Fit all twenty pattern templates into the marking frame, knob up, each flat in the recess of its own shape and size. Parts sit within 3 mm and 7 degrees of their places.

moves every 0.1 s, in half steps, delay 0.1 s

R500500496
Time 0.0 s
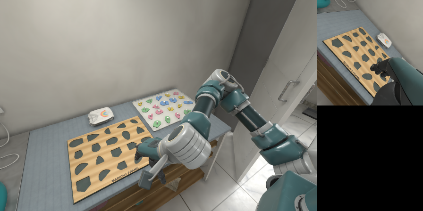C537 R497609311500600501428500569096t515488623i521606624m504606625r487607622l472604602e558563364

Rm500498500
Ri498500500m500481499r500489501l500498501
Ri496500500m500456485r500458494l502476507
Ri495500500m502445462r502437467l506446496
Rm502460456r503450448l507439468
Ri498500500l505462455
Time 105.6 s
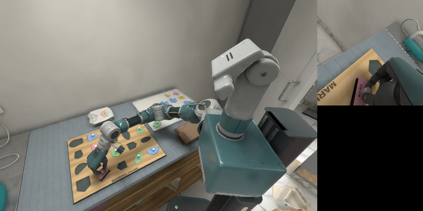C537 R434671342499600507432504427001t515536625i516559626m507545565r490541558l478541552e504638416

R502512498514500503500
R502510498
R502508498
R502506496
R501504494496500500500
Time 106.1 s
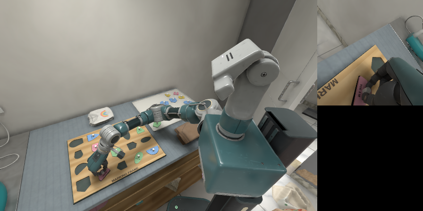C537 R433673341498599511432507427001t515536625i516559626m507545565r490541558l478541552e503638415

R502508498482500500500
R503512506472500499500
R503510508478500498500t502508498r499501500
R500504502490500499500
R500500498
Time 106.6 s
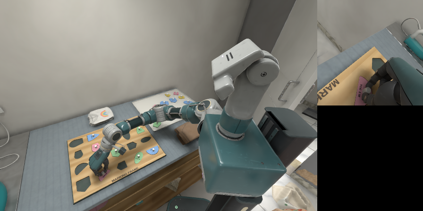C537 R433675342499600496432497427001t515536625i516559626m507545565r490542558l478541552e508640418

hold
Rt501506498i501494498
Rt500502499i500498499
Rt500499500i500501500
Rt500499500i500501500
Rt500498500i500502500
Rt500498500i499503500
Rt500495500i499505500m500500501r500499501l500500501
Ri499503500m500500502r500500503l500500503
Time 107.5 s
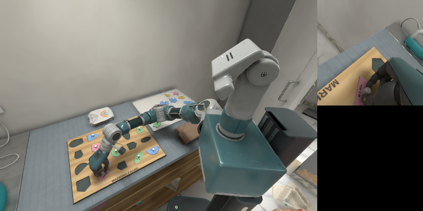C537 R433675342500600496432497427007t515532625i515563626m507545565r490542558l478541552e508641418

Rt500497500i500501500m500497505r500500504l500500503
Rm500498505r500500504l501498505
R502496498t500499500i500501500m499500503r500500503l501498503
R502476498502502500500t500496500i500504500m499500502l501499503
R506454503502504500500i500504500m500500502r500500502l500500502e493476511
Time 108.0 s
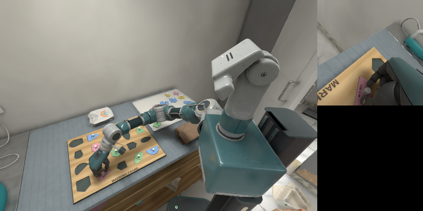C537 R433673342500600497432497427012t515528625i515566626m506543571r490542563l479539558e508640418

R523448528502512500500m500500502
R544458558502520500500m500500502
R558474581504524500500m500501502r500499501
R562482587504524500500
R565488588504524500500
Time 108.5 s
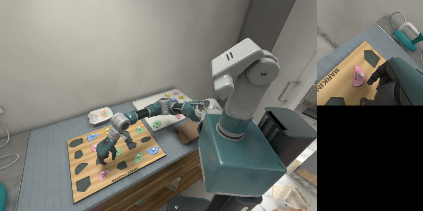C537 R446664359499600499419499441016t515525625i515569626m506543574r490541566l478539559e519633431

R565488588502524500500
R565488590502524498500
R565488590502524498500
R565488590502526500500
R565490590500524500500
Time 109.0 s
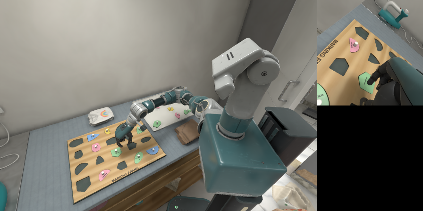C537 R461662380500600500409500458016t515525625i515569626m506544574r490541566l478539559e544618446

R565494590500524500500
R565500590502524500500
R565504590502524500500
R565506590500524500500e577366487
R567508590500524500500
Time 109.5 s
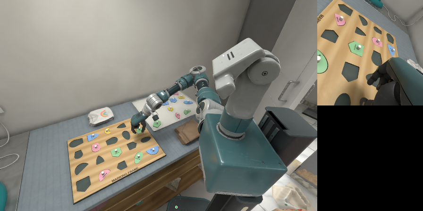C537 R479662406500600500402500480016t515525625i515569626m506544574r490541566l478539559e567585449

R567508590502524500500
R567508590502524500500
R565508590502524500500
R565510588500524500500
R562512583500522500500
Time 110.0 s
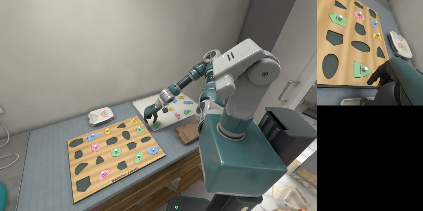C537 R493665427500600500400500500016t515525625i515569626m506544574r490541566l478539559e581565441

R548516564502518500500
R532520541502514498500
R516514519
hold
R500500498
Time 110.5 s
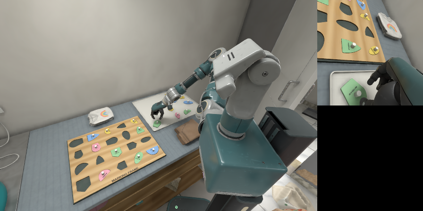C537 R501668437500600500401500510016t515525625i515569626m506544574r490541566l478539559e585564439

hold
R500500498
hold
R500504496t500503499i500498499
R499512494500500502500t501508498i501493498m500500499r500500499l501500499
R501520492t500502500i500499500m500500501r500500501l501500500
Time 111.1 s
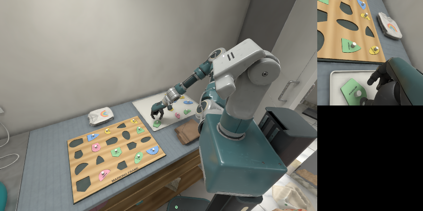C537 R501670437500600500400500510009t515530624i516565624m506544573r490541565l479539559e585566439

R501524494t500504500i500497500m500500499r500500499l500500499
R499526494t500504499i500496499m500500497r500500497l500500497
R500524496t500506499i500494499
R500520496t500502501i500499501m500500502r500500502l500500502
R502514498i500500501
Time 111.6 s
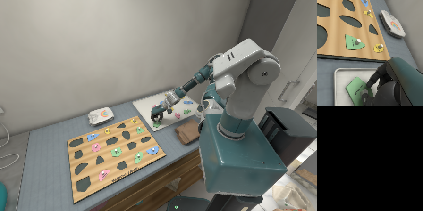C537 R500675436500600500400500510003t515534623i516561624m507543572r490540563l478539557e586573441

R500510498t500495501i500499501r500500503
Ri500496500
Ri500496500
R502498498i500495500
Ri501496500
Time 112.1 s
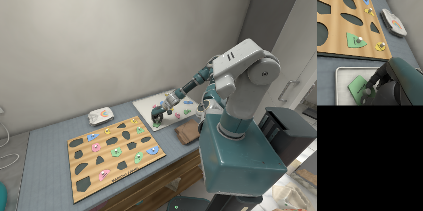C537 R500677436500600500400500510006t515529625i516558625m507544574r490540566l478539560e586574442

Ri501495500
Ri501495500
Ri500495500
Rt500506499i500497499m500500499r500500499l501500499
R500500496t500507498i500498498m500500497r500500497l501500497
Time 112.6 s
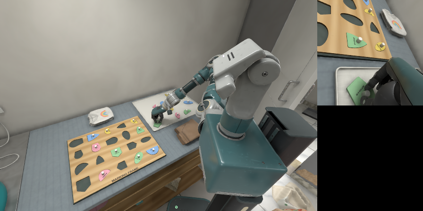C537 R500676436500600500400500510005t515528625i516553626m507544574r490540566l478539560e586574442

Rt501510498i501496498
Rm500500497r500500497l500500497
R500500498t501509499m500500497r500501497
Rm500500497l500501498
R500498498
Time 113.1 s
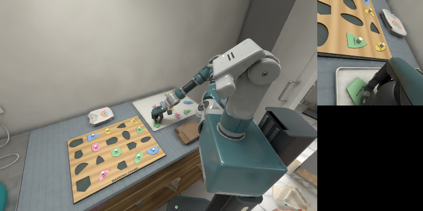C537 R500676436500600500400500510004t515529625i517552626m507544569r490541561l479540556e586574442

R500478498r500500499
R495454494500504500500m500500499
R472442481500512500500
R444448465500518500500t501510498l500500499
R419464451500522500500m500500499r500501499
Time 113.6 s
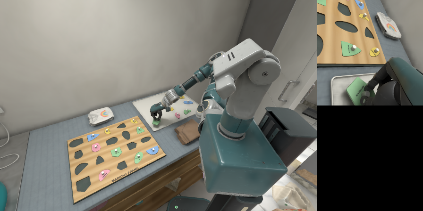C537 R493666432500600500402500519004t515529625i517552626m507544568r490541560l478540554e586571441

R405478447500524502500
R398486441500526502500t501510497i500496498
R400488441500526500500r500500499
R402488441500524500500t501511497m500501499l501500499
R404492441500524500500i501496498
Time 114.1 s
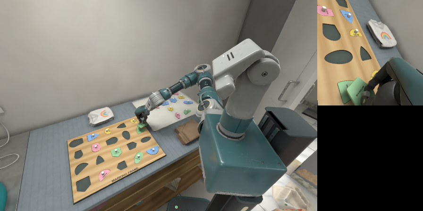C537 R468662418500600499408500539004t515529625i517552626m507544566r490542559l479540554e564595450

R404500441500524500500e375594492
R404508441502524500500i501495498m500500499r500501499
R404510441502524502500l500501499
R406514439502524502500t502512497m500500499
R408514440500524500500
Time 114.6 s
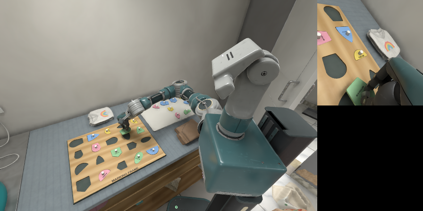C537 R442664403500600500418500558004t515529625i517552626m507545565r490543558l479541552e531617443

R415516446500522500500
R432518458500518500500
R455518470502514502500
R478512484
hold
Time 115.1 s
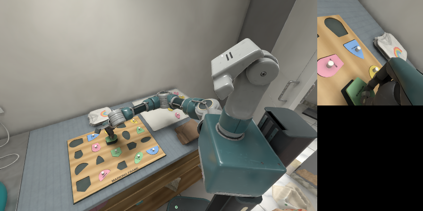C537 R429668396500600500426500568004t515529625i517552626m507545565r490543558l479541552e513625431

hold
hold
hold
R502506496508502497500
R504514496516506495500
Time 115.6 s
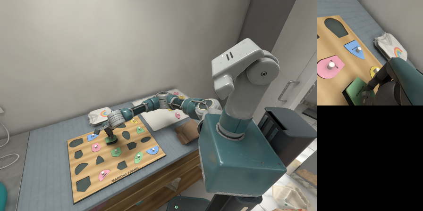C537 R429669396500600502426499568004t515529625i517552626m507545565r490543558l479541552e513625430

R503518494517506492500e476502482
R502518496514504495500
R502512498508502497500
R504510498
R502506496
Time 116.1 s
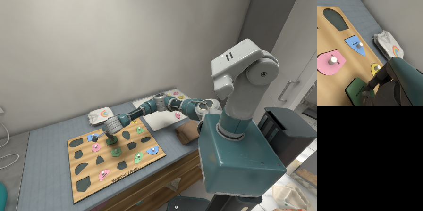C537 R429673396505599511429496570004t515529625i517552626m507545565r490543558l479541552e509626427

R499504494498500500500
R502506498486500505500
R504510504477500508500
R504508504481500508500
hold
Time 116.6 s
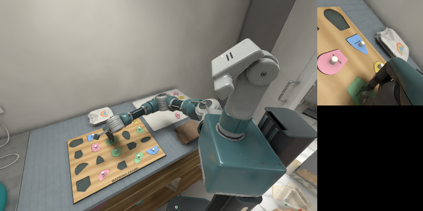C537 R429675396501600500429501570004t515529625i517552626m507545565r490543558l479541552e513627430

hold
Rt502509498i500497499r500500499
R502500498t501503500i500499500r500500499
Rt500499500i500501500r500500501
Rt500499500i500501500r500500501
Rt501498500i500502501
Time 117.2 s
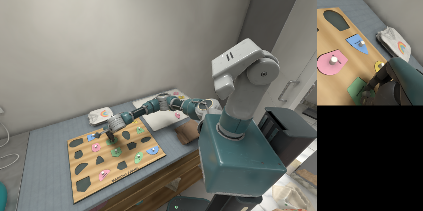C537 R429675396500600499429501570006t514528625i517552626m507545565r490542558l479541552e513627430

Rt501498500i500503501
Rt500495499i499508500m500500501r500500501l500499501
Rt500495499i498512499m500499505r500498503l500500503
Rt500499499i499510499m500500506r500499504l500500503
Rt500503500i499506500m500501504r499500503l500499503
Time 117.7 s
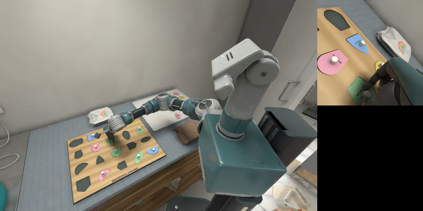C537 R429675396500600499429501570016t515523624i515564625m507544570r490541562l478541555e513627430

R502494498t500501500i500504500m500500502r499500503l500499502
R502474498500502500500i500504500m499500502
R506452503500506500500t500499500r500500502l500500502
R529446527502514502500t500501500m500500502r500500502
R553456553502524502500t500501500
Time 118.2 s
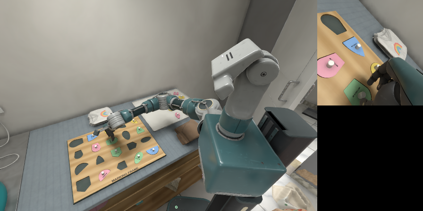C537 R431668397500600500432500573017t515524624i515568626m506544573r490541565l478540558e514625432

R573470573502528500500r500499501l501500501e561470547
R580480579500528500500m500499501
R582484583500528500500l501499501
R582488581500528500500
R580486581502528500500
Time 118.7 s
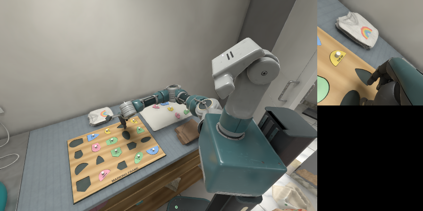C537 R451663418499600500452500588016t515525624i515569626m506543574r490540566l479539559e532617443

R580488581502528500500
R582488581500528500500
R582488583500528500500
R582486583500528500500
R580488581502530498500
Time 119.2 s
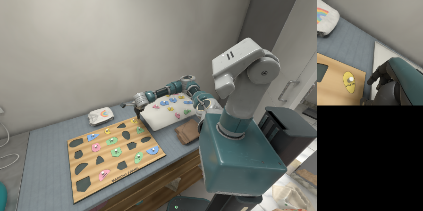C537 R474660441499600500478500598016t515525624i515569626m506543574r490540566l479539559e554603449

R580490581502528498500
R582490581500528500500
R584490582500528500500e574436493
R582492583500528500500
R580498581502528500500
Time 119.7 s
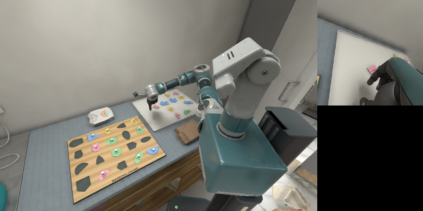C537 R492659460500600500501500600016t515525624i515569626m506543574r490540566l479539559e571587448

R582502581502528500500
R582504581500528500500
R582506583500528500500
R582506581502528500500
R582506581502528500500
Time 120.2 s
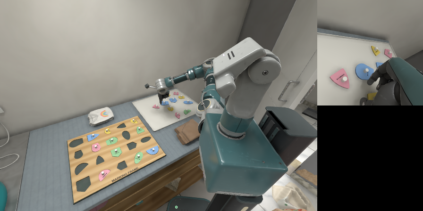C537 R515661484500600500528500596016t515525624i515569626m506543574r490540566l479539559e582577444

R582506581500528500500
R582506581500528500500
R582506581502528500500
R582508579502528500500
R580508579500528498500
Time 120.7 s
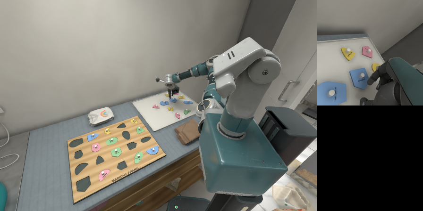C537 R534663503499600500549500587016t515525624i515569626m506543574r490540566l479539559e585574442

R578508579500528500500
R578510577502528500500
R575512571502526500500
R558516557502520500500
R538518539502516500500
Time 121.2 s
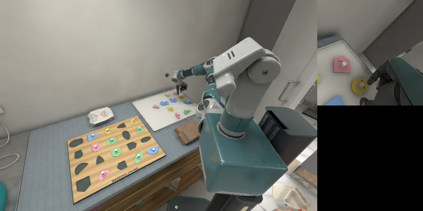C537 R553666522499600500568501574016t515525624i515569626m506543574r490540566l479539559e582578445

R518512518
R506504503
hold
hold
R502508498500500498500t500503500i500497500
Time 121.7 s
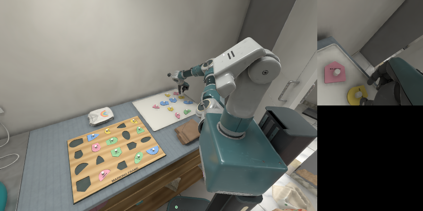C537 R555668525500600501570500571016t515525624i515569626m506543574r490540566l479539559e580580445

R502518498i500496499
R502528498t500507498i500492498m500500497r500500497l500500498
R502530498t500501500i500499500m499500500r501500500l500500501
R502528498t500503499i500497499m500500499r500500499l500500499
R502524496t500498501i500501501m500500502r500500502l500500501
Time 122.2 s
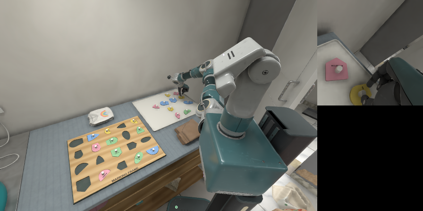C537 R555676525500600500570500571008t515530624i516563624m506543573r490540565l479539559e577583446

R502518496t500502501i500498501
R500512498t500502501
R500506498t500505500i500495500
Rt500505500i501494500
Rt500505500i501494500
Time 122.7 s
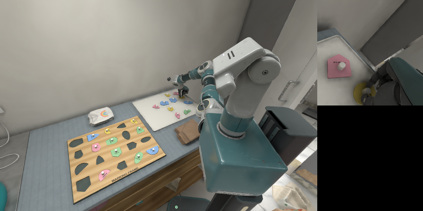C537 R555678525500600500570500571003t515533624i516560626m506543574r490540566l478539559e576584447

Rt500501500i500498500
Rt500505498i500495498m500500499r500500499l501500499
Rt501507497i501492497m500500497r500500497l501500497
R500496498i501493497
R500474498t500509498i501492498m500500497r500500497
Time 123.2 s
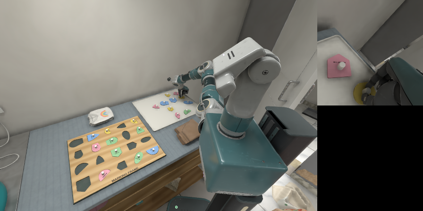C537 R555678525500600500570500571001t515534624i516558625m506543572r490540564l479539557e576584447

R495450494498498500500m500500497r500500497l500500498
R478438476498488500500m500500497r500500497l500500498
R457444454500478500500e533470485
R436464434500474500500t501508498m500500497r500501497l500501498e527480487
R421482425500472500500
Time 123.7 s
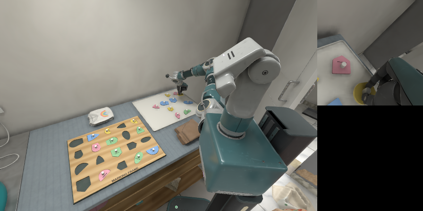C537 R546665515500600500559500581001t515535625i516558626m506544568r490540559l479540554e583577444

R414494420498470500500
R414496418498470502500m500501498r500501499l500501499
R414494418498472502500
R414494418500472500500
R414494418500472500500m500500499r499501499
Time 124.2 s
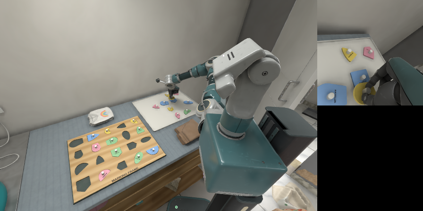C537 R526664497500600500538500592002t515535625i516558626m507545565r490541558l478541553e583576443

R414496418500472500500
R416496418498470500500
R416496418498470500500
R416494418498472502500
R414494418500472502500
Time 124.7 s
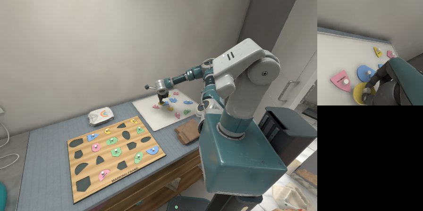C537 R502663474500600499511501599002t515535625i516558626m507545565r490542557l478541553e577581446

R414494418500472500500
R416494418500470500500
R416494418498470500500
R416494418498472500500
R416496418500472500500
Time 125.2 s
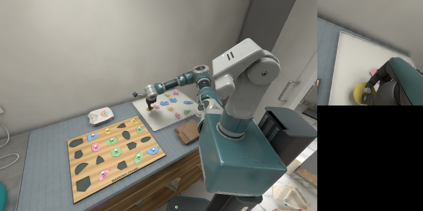C537 R482661456500600499488501599002t515535625i516558626m507545565r490542557l478541553e564594450

R416498418500472500500
R418500417500470500500
R418502417498470502500
R418504417498472502500e422548483
R416504418500472500500
